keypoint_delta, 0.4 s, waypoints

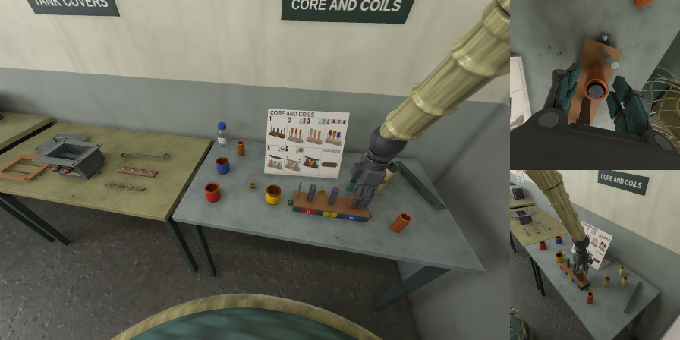R 353 542 449, -1 100 0, -18 -1 -98, 57. Base. Camera 640, 0 68 73, 100 0 0

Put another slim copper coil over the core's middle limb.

R512441495 B500500500
